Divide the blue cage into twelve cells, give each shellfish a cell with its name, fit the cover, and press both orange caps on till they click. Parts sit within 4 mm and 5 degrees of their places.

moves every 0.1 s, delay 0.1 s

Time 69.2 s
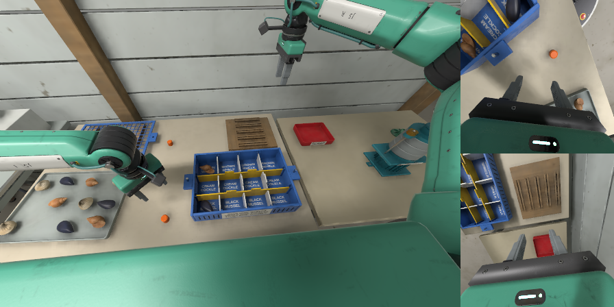C551 R546573399500600500489500599050e610528331 L432618309500600500440500420061e347547276

L436502505500495501500e475513430
L436502507500495501500e482514436
L437502508500495501500e489513444
L436502508500495501500
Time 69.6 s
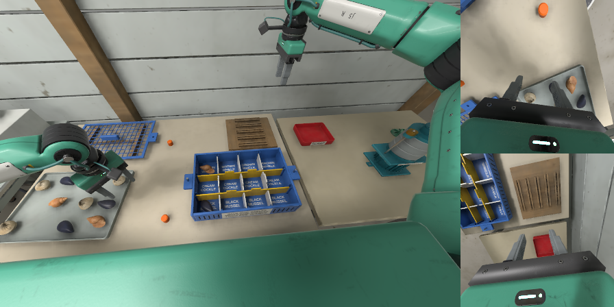C551 R546573399500600500489500599050e610528332 L405619312500600500446500416061e339553247

L436502508500495501500
L436501509500495501500
L436502509500495501500
L437502509501495501500
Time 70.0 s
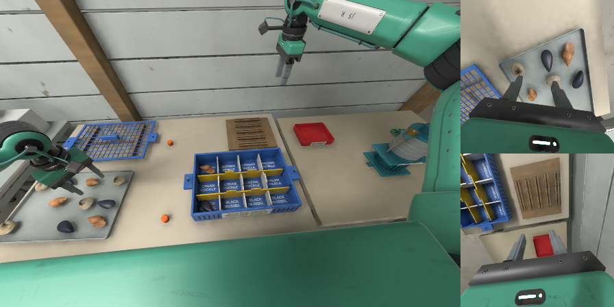C551 R546573399500600500489500599050e610528332 L377620316500600500452500412061e338557231

L437502509501495501500
L436501509500495501500
L436501509500495501500
L437501509500495501500
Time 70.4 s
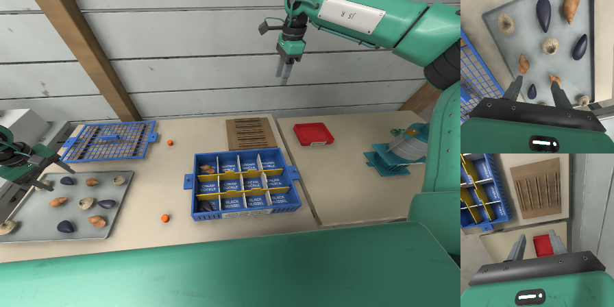C551 R546573399500600500489500599050e610528332 L348620319500600500459500409061e339558227

L437501509500495501500
L438503509500495501500
L445508509501496501500
L455512508501497501500
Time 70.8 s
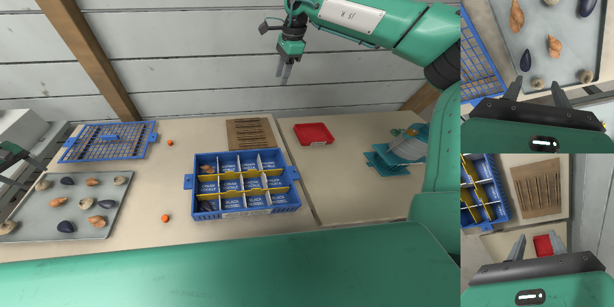C551 R546573399500600500489500599050e610528332 L322622322501600500466500406061e338557231

L474518505500498501500
L490521503
L499517502
L501510501
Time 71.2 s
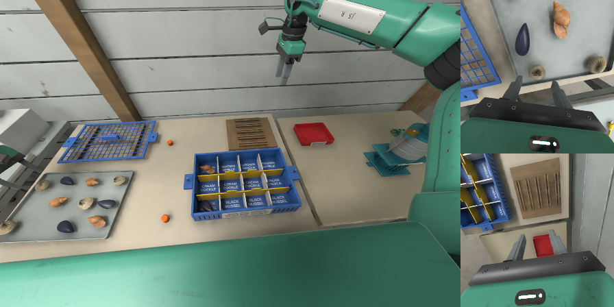C551 R546573399500600500489500599050e610528331 L315630324500600500467500406061e338557235

hold
hold
hold
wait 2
L502500500
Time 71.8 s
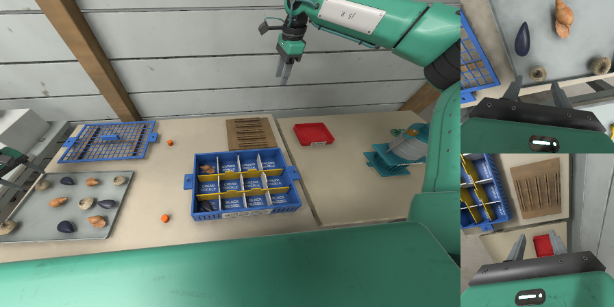C551 R546573399500600500489500599050e610528332 L315631324500600500467500406061e338557235

hold
hold
hold
L501508498
L502516498
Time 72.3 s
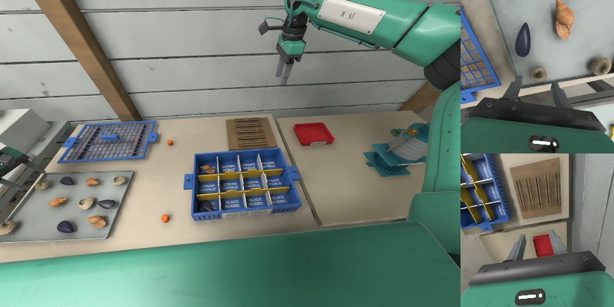C551 R546573399500600500489500599050e610528332 L315631324500600500467500406061e338557235

L502523498
L501525499
L501519499
L501510499
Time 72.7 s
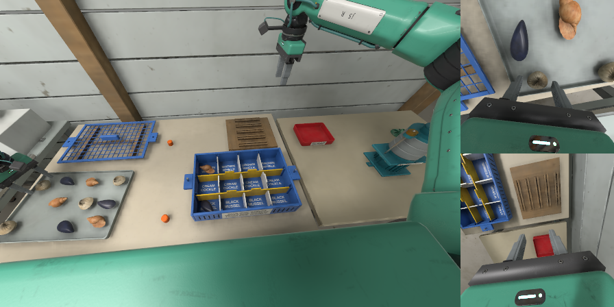C551 R546573399500600500489500599050e610528332 L316641323500600500467500406061e338558237

L500504499
hold
hold
L501500499500500500477
hold
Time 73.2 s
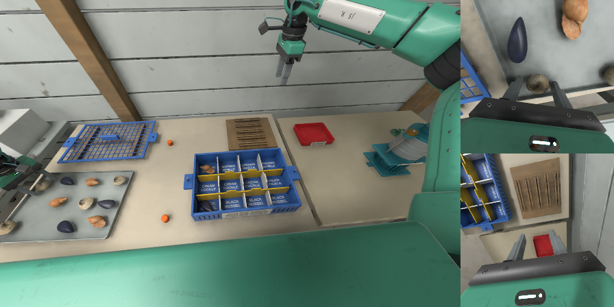C551 R546573399500600500489500599050e610528332 L315643323500600500467500406061e338558238

hold
hold
hold
L501500500500500500494
hold
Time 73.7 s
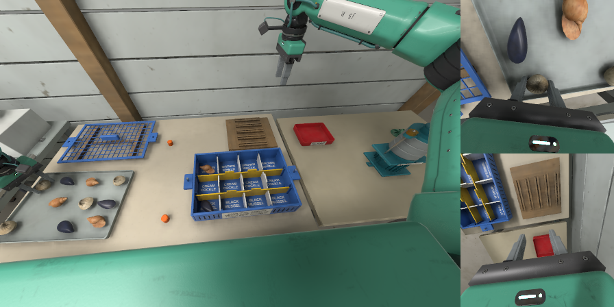C551 R546573399500600500489500599050e610528332 L316643323500600500467500406042e338558238

L500500499
hold
hold
hold
L501492499
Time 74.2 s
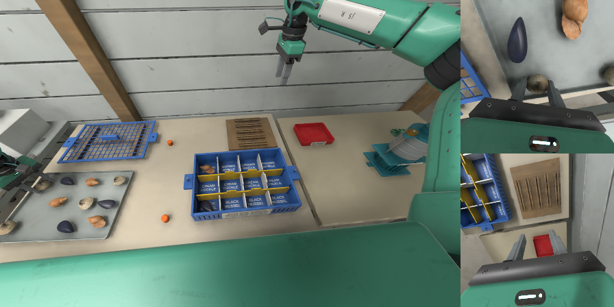C551 R546573399500600500489500599050e610528332 L315643323500600500467500406042e338558238

L501481499
L503466499
L508456499
L523459499500502500500
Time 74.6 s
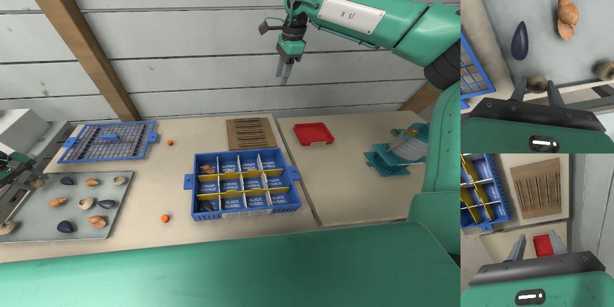C551 R546573399500600500489500599050e610528331 L316632323500600500467500406042e338557234

L539469499500503500500
L553483499500504500500
L561494499500504500500
L564499499499505500500
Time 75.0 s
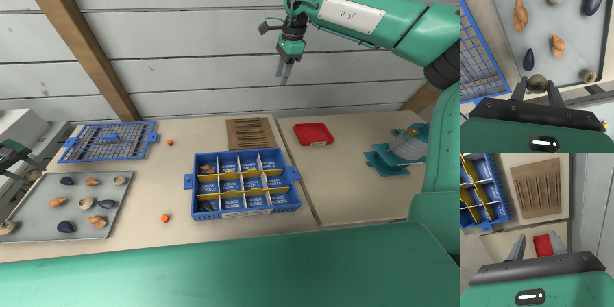C551 R546573399500600500489500599050e610528332 L335620323499600501463500407042e338557230

L564500499499505499500
L564500499500505499500
L565500499500505499500
L565500499500505499500
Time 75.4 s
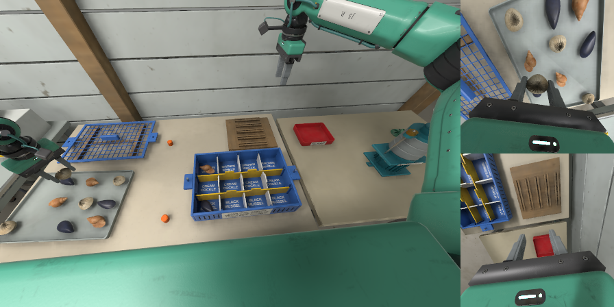C551 R546573399500600500489500599050e610528332 L362620323499600500456500410042e338557235

Re500501500 L565500500500505499500e501496528
L564500500500504499500e502494534
L564500500500504500500e504494539
L565501498500505500500
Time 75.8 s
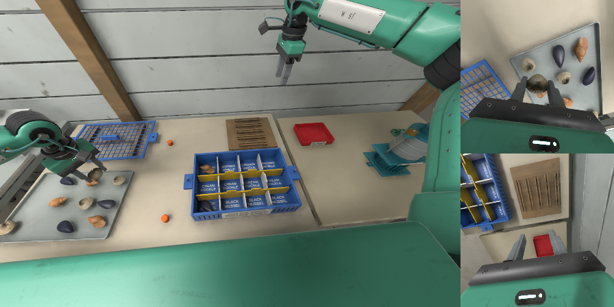C551 R546573399500600500489500599050e610528332 L394620324499600500449500414042e339555249

L564500499500505499500
L564500499500505499500
L564500499500505499500e519495557
L564499499500505500500e524493560
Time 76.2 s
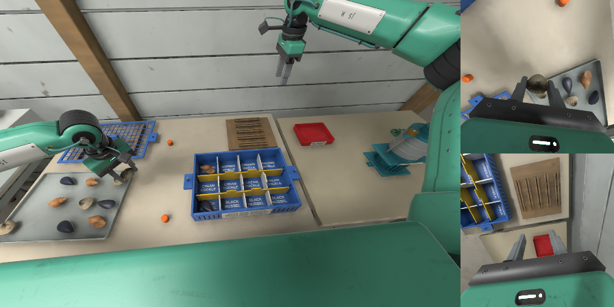C551 R546573399500600500489500599050e610527332 L419619323499600500444500417042e345554273

L563499499500505500500e531497561
L563500499500505499500e536499559
L564499499500505499500e544498559
L564499499501504499500e549498556
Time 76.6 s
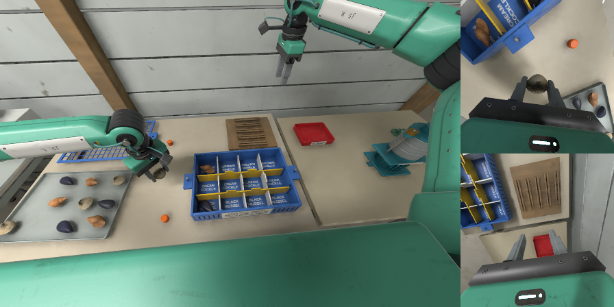C551 R546573399500600500489500599050e610528331 L446619323500600500438499422042e361552300

L564500499501504499500e554500552
L563500499500505499500e557499547
L562500499500505500500
L562500499500505500500
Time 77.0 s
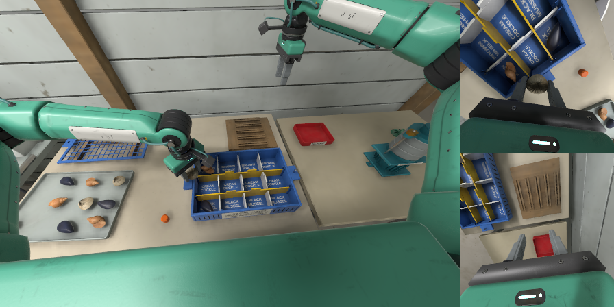C551 R546573399500600500489500599050e610528331 L474619323499600500432499427042e386552321

L560502499500505499500
L548506499
L533511499501502499500
L516520499
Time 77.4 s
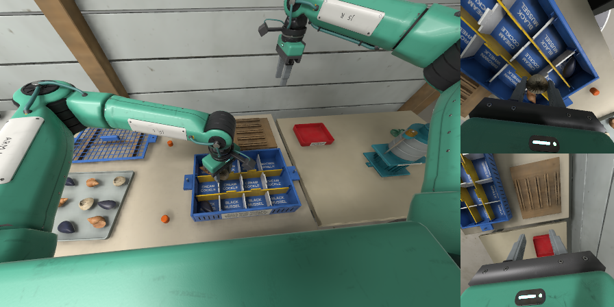C551 R546574399500600500489500599050e610528331 L498621323500600500428499430042e407555331

L504528499500501500500
L499532500
L499532500
L500530499
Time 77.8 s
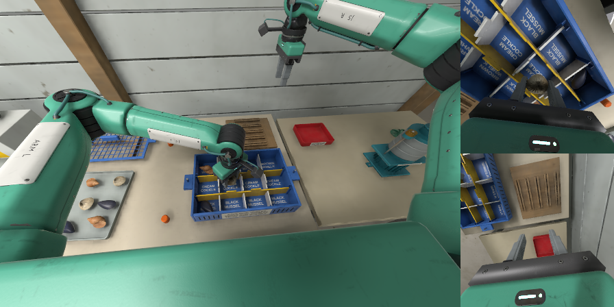C551 R546574399500600500489500599050e610528331 L500633323500600500427499431042e410563332

L499526499e502511500
L499517499
L500509499500500500510
L500504499
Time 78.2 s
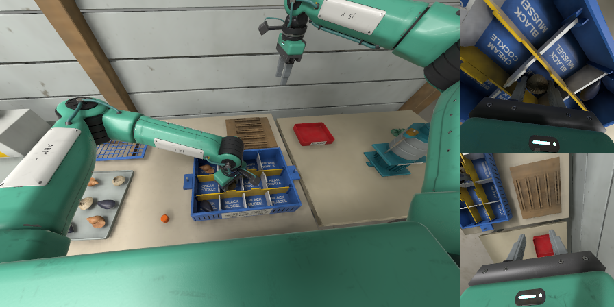C551 R546573399500600500489500599050e610528331 L500642323500600500427499431042e410566331

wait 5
L499501499
hold
L499502498
hold
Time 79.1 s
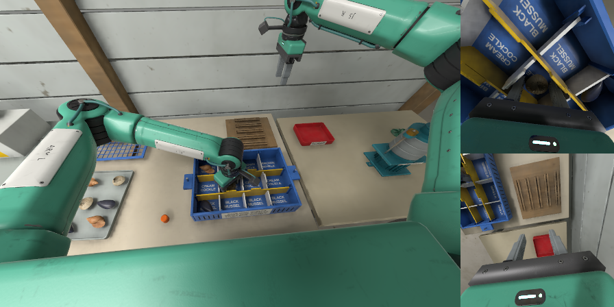C551 R546573399500600500489500599050e610528331 L500642323500600500427499431052e410566331

hold
hold
L500492500
L500481499
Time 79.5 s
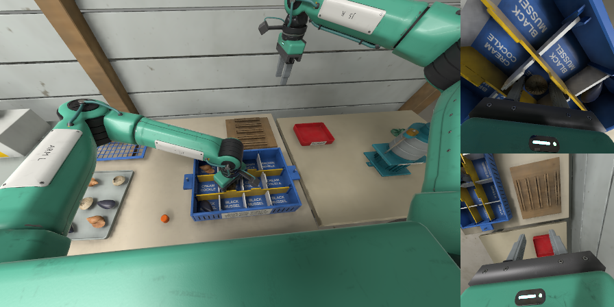C551 R546573399500600500489500599050e610528331 L500641323500600500427499431052e410565331

L499467499
L498456499
L495459499
L488468499500499500500
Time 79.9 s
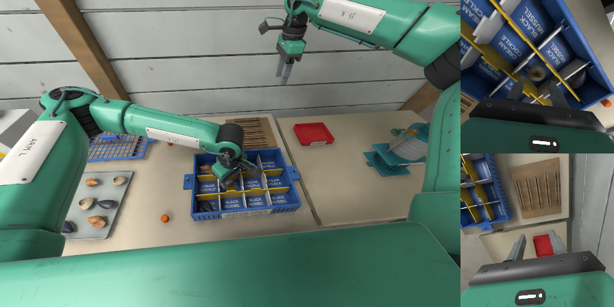C551 R546573399500600500489500599050e610528331 L499623323500600500427500431052e408556331

L470479500500497500500
L451488501500497500497
L441496501500496500500
L437501501500496500500e440496465
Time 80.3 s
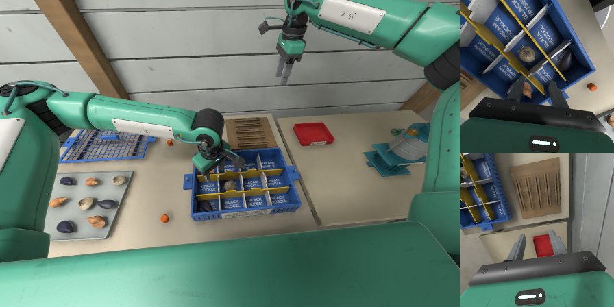C551 R546573399500600500489500599050e610528331 L481618324500600500431500428049e388552323

L436502502500496500500
L436502502500495500500
L437503501500495501500
L437502501500496501500
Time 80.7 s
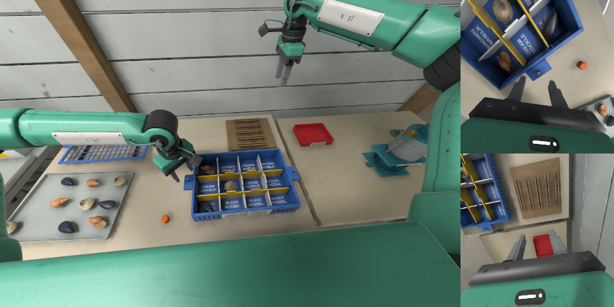C551 R546574399500600500489500599050e610528331 L449620325500600500436500423049e363553302

L437501501500496501500
L436502501500496501500
L437502502500496500500
L437502502500495500500
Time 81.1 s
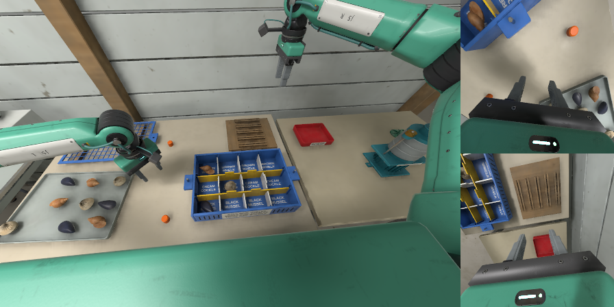C551 R546574399500600500489500599050e610528332 L421621326501600500441501419049e346555276

L437502501500495501500
L437502501500496501500
L437501502500496501500
L437501502500495501500
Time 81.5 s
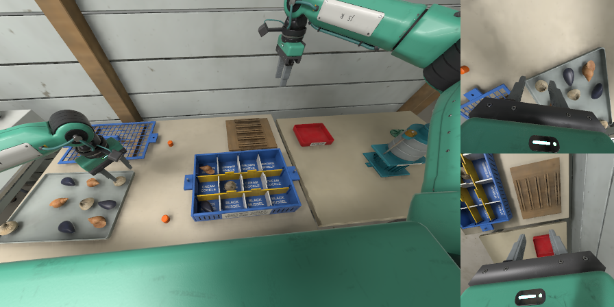C551 R546574399500600500489500599050e610528332 L396621326500600500446500416049e340557253

L438502502500495500500
L438502501500496500500
L437501501500496501500
L437501502500495501500
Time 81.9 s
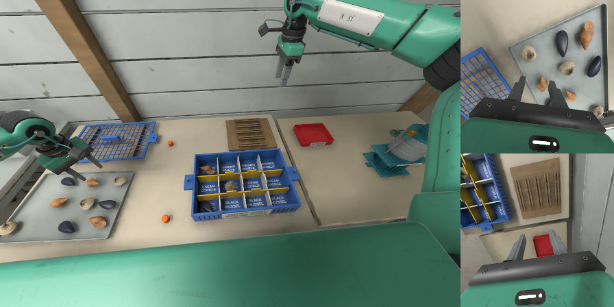C551 R546574399500600500489500599050e610528332 L368622327501600500452500412049e338557240

L437502502500495501500
L439504502500496501500
L447508502500497500500
L457512501501497500500
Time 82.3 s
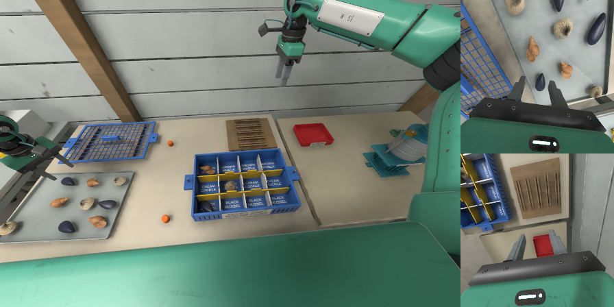C551 R546574399500600500489500599050e610528332 L342624328501600499458500409049e338557236

L475518501501498501500
L491521500
L499517500
L501510500
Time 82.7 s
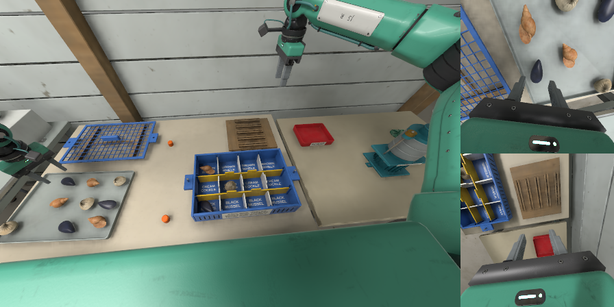C551 R546574399500600500489500599050e610528332 L335632328500600500459500409049e338558237

L501504500
hold
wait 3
L502500500
hold
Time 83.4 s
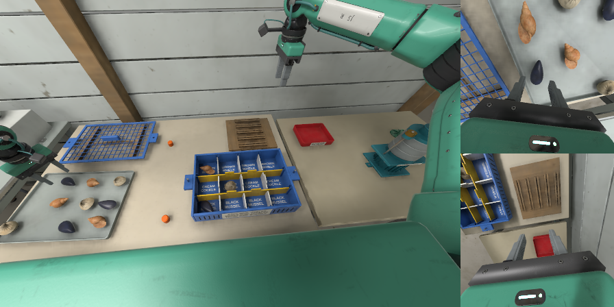C551 R546574399500600500489500599050e610528332 L335632328500600500459500409049e338558237

hold
L501500499
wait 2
L500508499500497500500
L499516498500495500500
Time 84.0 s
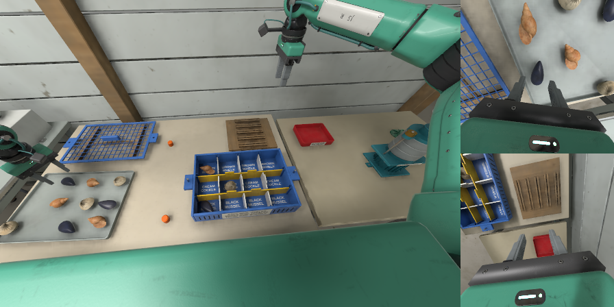C551 R546574399500600500489500599050e610528332 L335634329500600500461500408049e338558238

L499523498
L500525499
L501519499
L501510499
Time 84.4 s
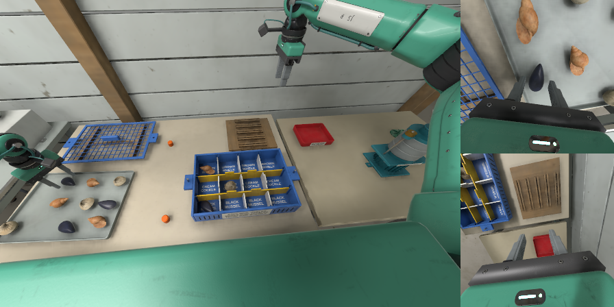C551 R546574399500600500489500599050e610528332 L335643328500600500463500407049e338560239

L501504499
hold
hold
L500500500500500500480
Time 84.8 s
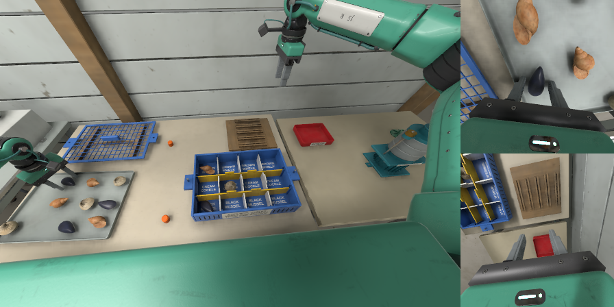C551 R546574399500600500489500599050e610528332 L335644328500600500463500407049e338560240

hold
hold
L501500499
hold
L501500499500500500495
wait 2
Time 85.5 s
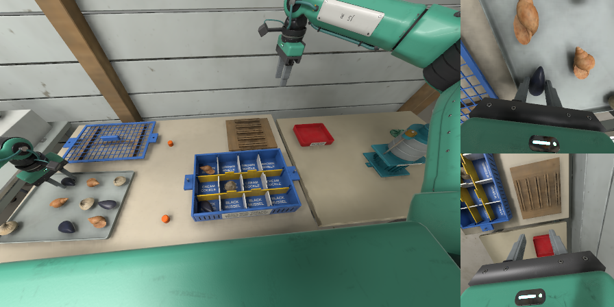C551 R546574399500600500489500599050e610528332 L335644328500600500463500407032e338560240

L500492499
L501481499
L502466499
L506456498
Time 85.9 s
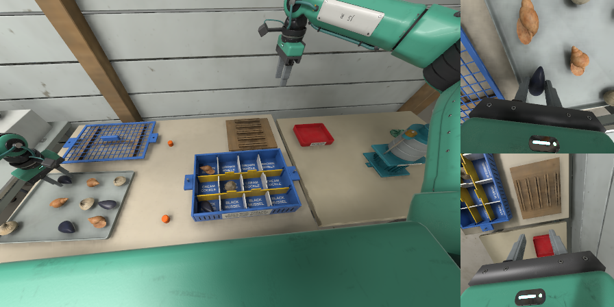C551 R546574399500600500489500599050e610528332 L335636328500600500463500407032e338559238

L521458496500501500500
L538468493500503500500
L552482492500504500500
L560494491499504500500
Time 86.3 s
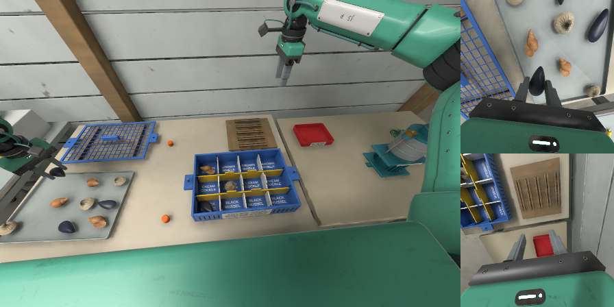C551 R546574399500600500489500599050e610528332 L350622326500600501460500408032e338557234

L563499490499504500500
L563500490500504500500
L563501490500504499500
L564501491500504499500e500500523
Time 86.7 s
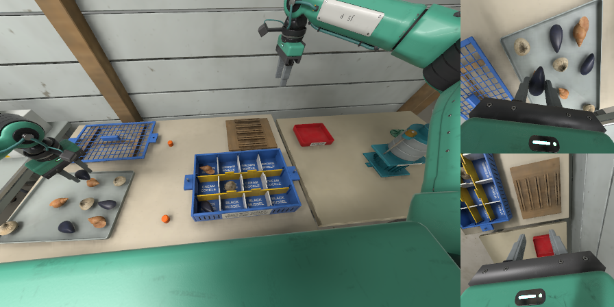C551 R546574399500600500489500599050e610528332 L377621322499600500455500411032e338558238

L564500491500505499500e501500529
L563500491500505500500e503501535
L563500490500504500500
L563500490500504499500
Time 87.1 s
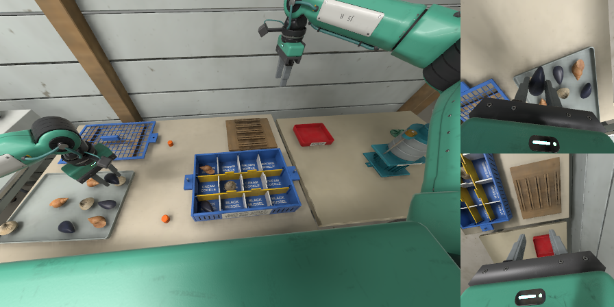C551 R546574399500600500489500599050e610528332 L405620319499600500449500414032e340558253

L563500490500504499500
L563500490500504499500
L563500491500505500500e525502563
L563500491500505500500e533503566
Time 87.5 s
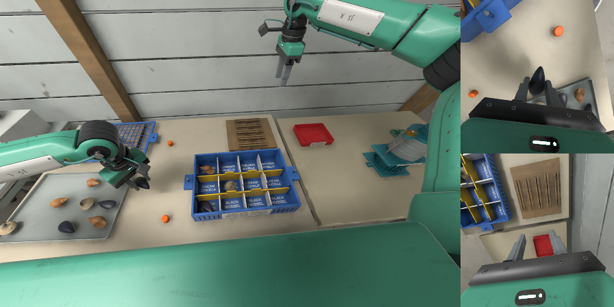C551 R546574399500600500489500599050e610528332 L436620314499600500442500418032e348561279

L563500490500504499500e541504565
L562500490500504499500e545505562
L562499490500504499500e554504560
L563499491500504499500
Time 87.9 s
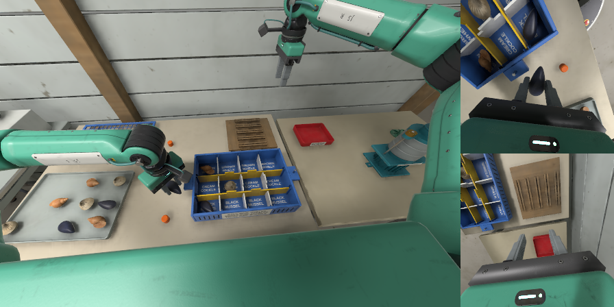C551 R546573399500600500489500599050e610528331 L460620311499600500438500422032e368562307

L563500491500504500500
L562500490500504500500
L561501490500504499500
L558503490500504499500
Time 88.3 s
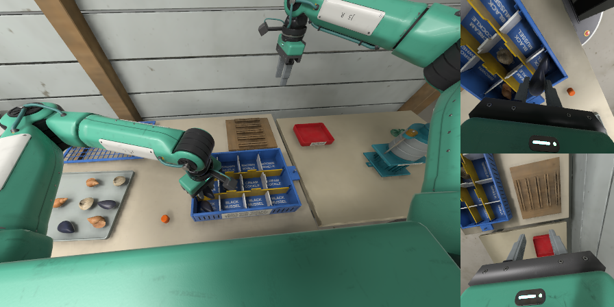C551 R546573399500600500489500599050e610528331 L488619307499600500433499425032e397564327

L545507492500504499500
L529511495
L514511498
L504508499
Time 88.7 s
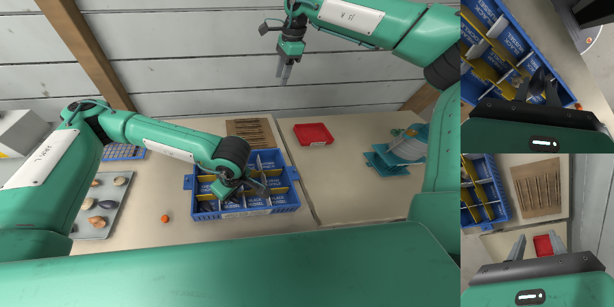C551 R546573399500600500489500599050e610528331 L502623305500600500431500428032e413568332

hold
L499502499
L499501499
hold
hold
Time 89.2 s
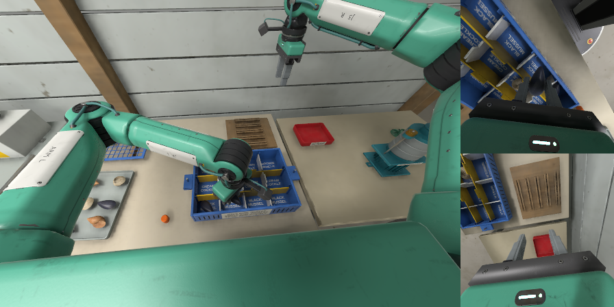C551 R546573399500600500489500599050e610528331 L502624305500600500431500428032e413568332

hold
L499501499
hold
L499501498
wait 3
L499508499500501500500
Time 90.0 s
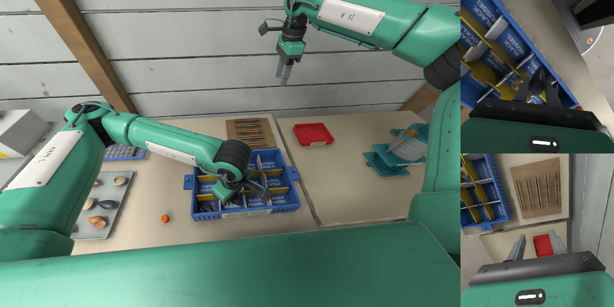C551 R546573399500600500489500599050e610528331 L502624305500600500431500428032e413568332

L499516499
L499525499
L499532500501500500500
L500532499501500500504
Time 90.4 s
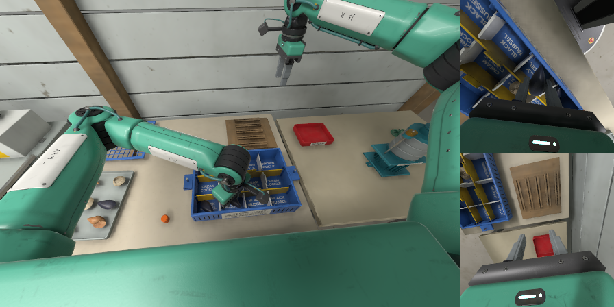C551 R546573399500600500489500599050e610528331 L502634305500600500430500428033e413574331

L500526499
L500518499
L500510499500500500510
L499505499500500500505
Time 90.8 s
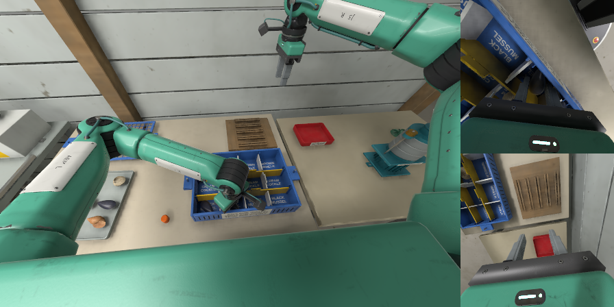C551 R546573399500600500489500599050e610528331 L502642305500600500430500428032e413579330

hold
hold
L500500499
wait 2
L500492499
